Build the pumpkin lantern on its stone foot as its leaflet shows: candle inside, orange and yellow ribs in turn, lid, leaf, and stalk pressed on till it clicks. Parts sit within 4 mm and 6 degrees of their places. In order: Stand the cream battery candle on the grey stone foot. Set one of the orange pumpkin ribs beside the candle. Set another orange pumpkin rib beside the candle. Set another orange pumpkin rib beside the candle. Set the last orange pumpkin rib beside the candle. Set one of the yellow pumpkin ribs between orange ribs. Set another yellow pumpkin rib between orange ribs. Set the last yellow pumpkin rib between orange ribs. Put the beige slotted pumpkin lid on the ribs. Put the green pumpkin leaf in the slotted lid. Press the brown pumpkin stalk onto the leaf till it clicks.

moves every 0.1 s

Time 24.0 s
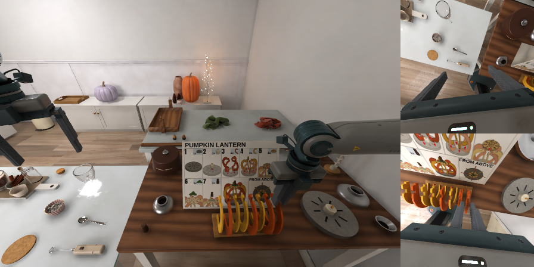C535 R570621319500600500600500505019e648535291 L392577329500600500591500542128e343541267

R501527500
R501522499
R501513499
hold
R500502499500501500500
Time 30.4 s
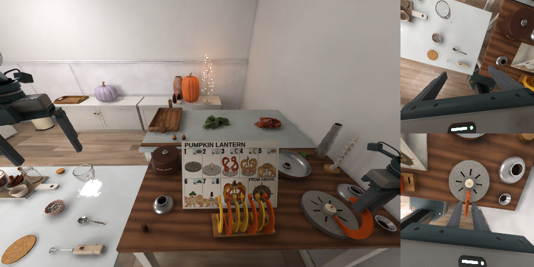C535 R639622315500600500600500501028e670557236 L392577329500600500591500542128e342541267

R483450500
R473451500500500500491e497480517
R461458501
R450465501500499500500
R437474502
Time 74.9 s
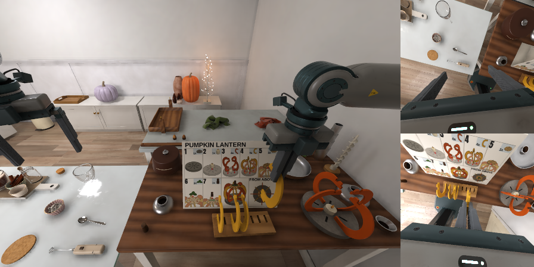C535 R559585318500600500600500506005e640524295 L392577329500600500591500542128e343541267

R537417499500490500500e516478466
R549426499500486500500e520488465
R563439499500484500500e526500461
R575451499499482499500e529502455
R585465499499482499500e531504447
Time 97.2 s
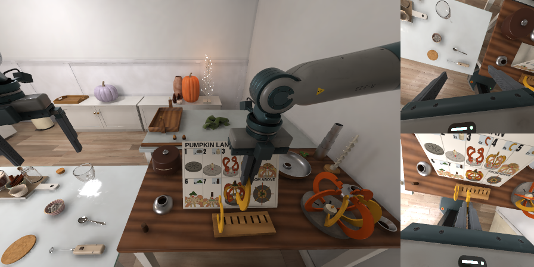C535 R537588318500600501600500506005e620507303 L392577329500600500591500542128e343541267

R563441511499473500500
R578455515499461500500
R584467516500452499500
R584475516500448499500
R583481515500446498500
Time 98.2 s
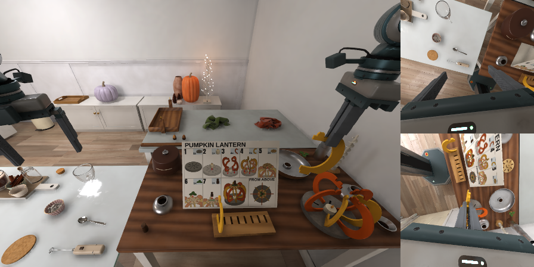C535 R596565330499600500526501596005e654529277 L392577329500600500591500542128e342541267

R578511514501449499500
R576515514501450499500
R575518514500451498500
R575522515500452498500e511518483
R577530515500455498500e510516483
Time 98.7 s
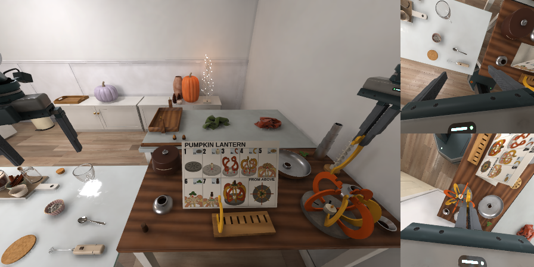C535 R625570337499600500459500591005e661539269 L392577329500600500591500542128e342541267

R577540515501461499500e510517482
R565556512501472499500
R549571508501483498500
R529584504
R514589502
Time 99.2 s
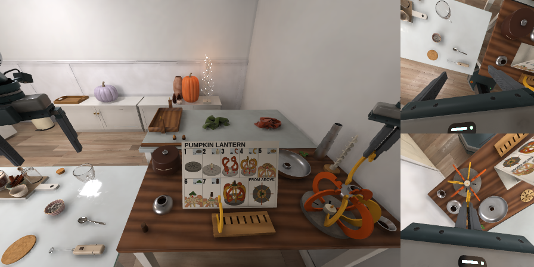C535 R648592342499600500428500570005e665548262 L392577329500600500591500542128e342541267

R505583500
R501572499
R501554498
R500537498
R500520498
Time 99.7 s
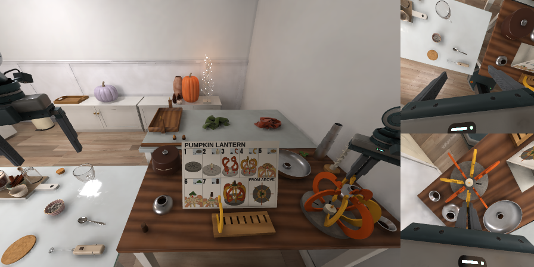C535 R650620342500600500428500569005e666557259 L392577329500600500591500542128e342541267

hold
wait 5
R499499499
hold
hold
R499500499e499496502
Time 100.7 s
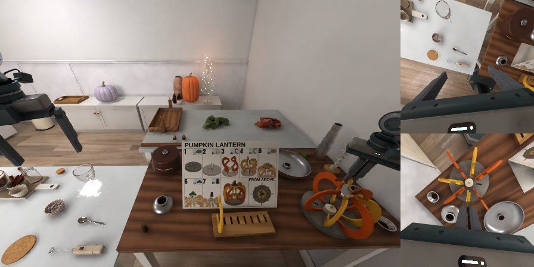C535 R650622342500600500428500569005e666557258 L392577329500600500591500542128e342541267

R498502499
R498503499
R498504499
R499504499
R500503499
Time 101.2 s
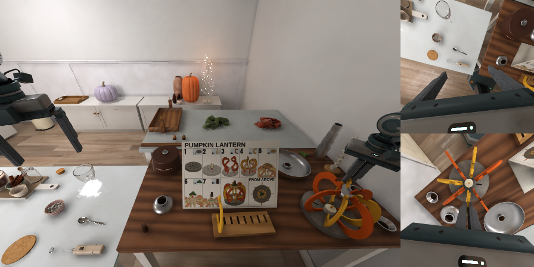C535 R649624342500600500428500569005e666557259 L392577329500600500591500542128e342541267

R500503499
R500503499
R500504499
R500507499
R500509499
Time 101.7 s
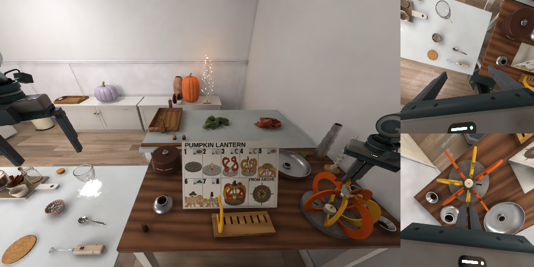C535 R649624342500600500428500569005e667557259 L392577329500600500591500542128e343541267

R500512499
R501500499
hold
hold
hold
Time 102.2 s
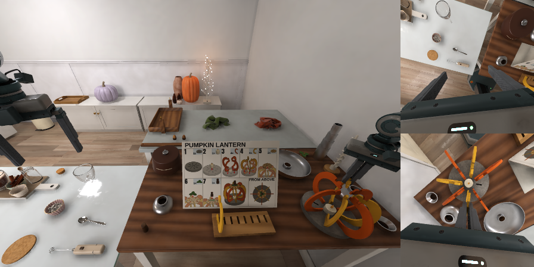C535 R649624342500600500428500569005e666557259 L392577329500600500591500542128e342541267

hold
hold
R500496498
R500493499
hold
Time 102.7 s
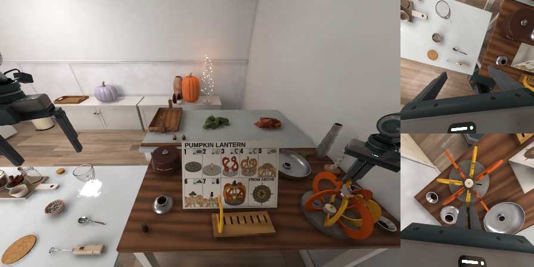C535 R649623342500600500428500569005e666557258 L392577329500600500591500542128e342541267

hold
hold
hold
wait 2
R501501498
R501503498
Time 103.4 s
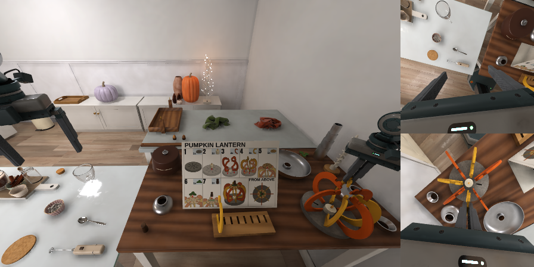C535 R649623342500600500428500569005e666557258 L392577329500600500591500542128e342541267

R501504498
R500504499
R500503499
R500503499
R500503499
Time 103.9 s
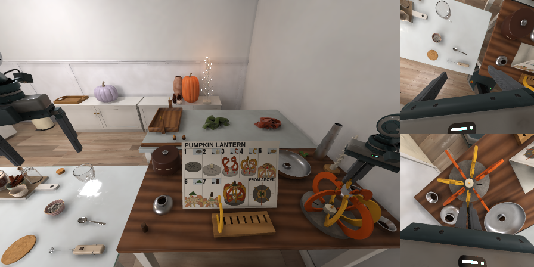C535 R650624342500600500428500569005e666557258 L392577329500600500591500542128e342541267

R500503499
R500504499
R500505499
R500505499
R499505499
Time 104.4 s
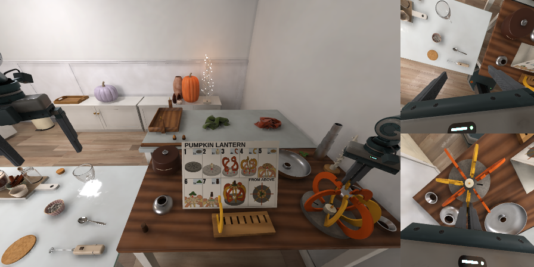C535 R650627342500600500428500569005e667558258 L392577329500600500591500542128e342541267

R499505499
R499504499
R500503499
hold
hold
R500500499
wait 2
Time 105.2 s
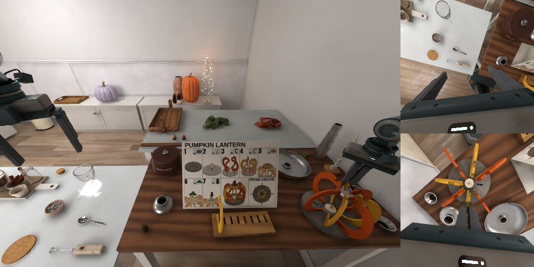C535 R650627342500600500428500569005e667558259 L392577329500600500591500542128e342541267

hold
R500499499
hold
hold
hold
R500499499500500500523
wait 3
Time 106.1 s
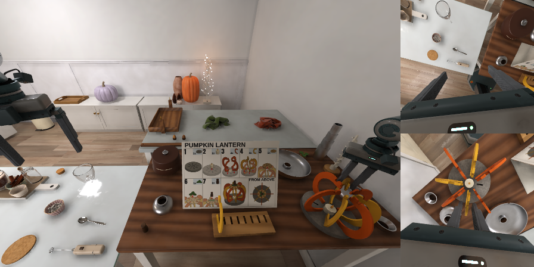C535 R650627342500600500428500569028e666558258 L392577329500600500591500542128e342541267

hold
R500496499
R499490499
R497476498
R492460497
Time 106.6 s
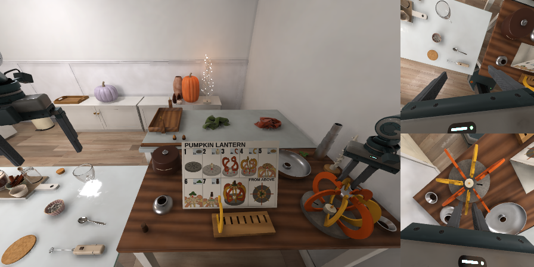C535 R649625342500600500428500569028e666558258 L392577329500600500591500542128e342541267

R479449495500498500500
R461446492500496500491
R442451488500493500500
R428460486500489500500e493485519
R420469483499485500500e491485524
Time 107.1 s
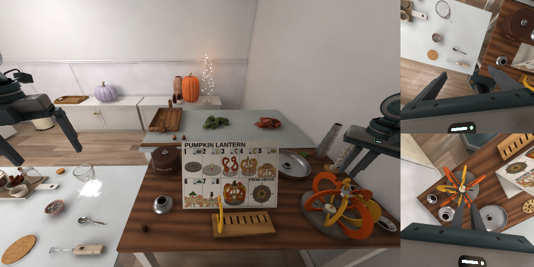C535 R634606339501600501424500565019e665553261 L392577329500600500591500542128e342541267

R416474483499483500500e488485531
R413479482499481501500e485485536
R412482482499481501500e481482541
R411487481499480501500
R411491481499480501500
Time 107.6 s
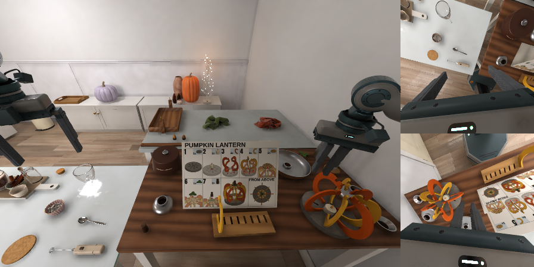C535 R600597333501600501410501544019e660546274 L392577329500600500591500542128e342541267

R411497481499480501500
R410502481499481501500e461486559
R410508481499481501500e454487562
R411512481499481501500e447488563
R412516481499481502500e440494563
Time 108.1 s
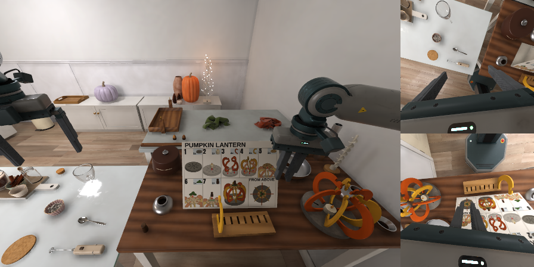C535 R565598326502600501402501519019e644540297 L392577329500600500591500542128e343541267

R412520481499481502500e435498562
R414523481500483502500
R416526482500486501500
R425529484500491501500
R437532486
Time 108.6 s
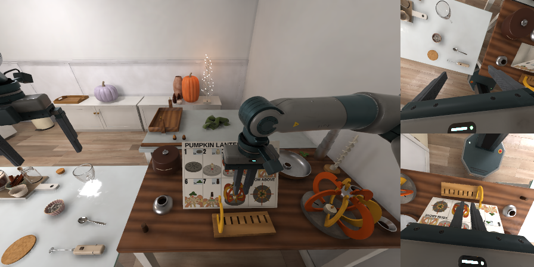C535 R532607319501600500400501497019e616540321 L392577329500600500591500542128e343541267

R456531490e456516525
R475527493500499502500
R489518496
hold
hold
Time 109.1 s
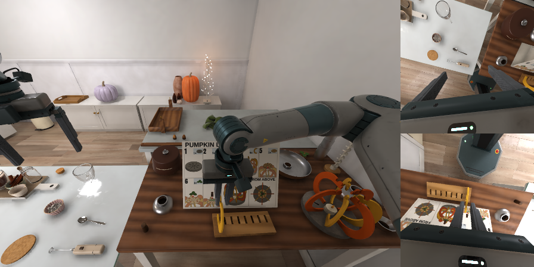C535 R521616316500600500400500495019e604545327 L392577328500600500591500542128e343540267

hold
R500500499
hold
hold
hold
hold
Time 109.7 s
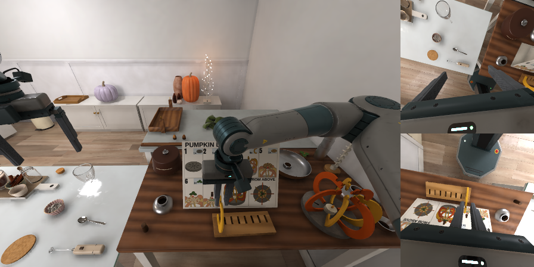C535 R520617316500600500400500495019e604545327 L392577329500600500591500542128e343540267

R502500499
hold
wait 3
R502505498
R503512499
R503521499
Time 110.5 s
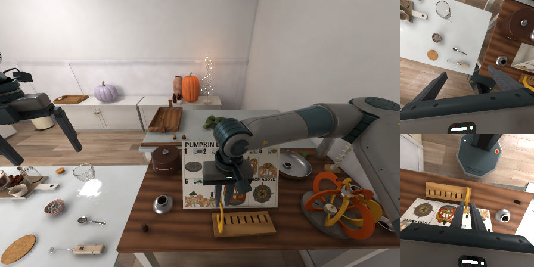C535 R521618316500600500400500495019e605546327 L392577329500600500591500542128e343540267

R503526499
R502526498
R501521498
R500513499
hold
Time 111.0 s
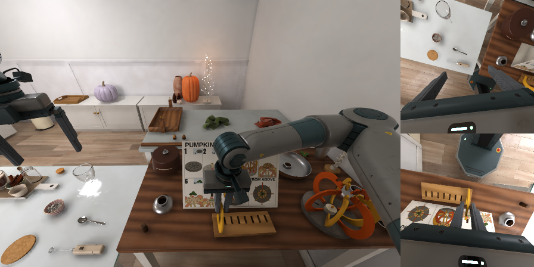C535 R521627316500600500400500495019e605553328 L392577328500600500591500542128e343540267

R501501499
hold
R501499499500500500481
R501499499
hold
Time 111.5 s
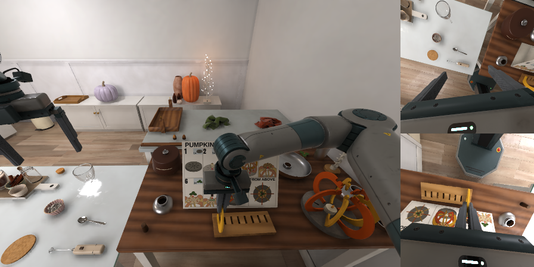C535 R521628316500600500400500495005e605553328 L392577328500600500591500542128e343540267

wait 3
R501494499
R501486499
R503473501
R505460503500501500500
R510443509500505500500e513459489
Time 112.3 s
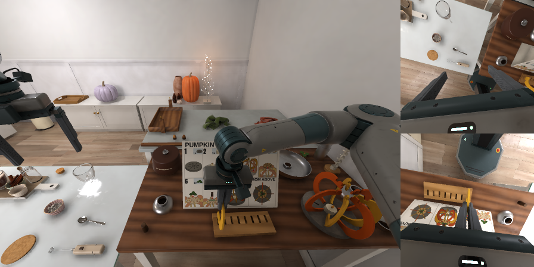C535 R522621317500600500400500495005e606549327 L392577328500600500591500542128e343540267

R517430515500511500500
R525423525500520500500
R533424532500529500500
R541430541500537500500
R546437547500542500500e529468472
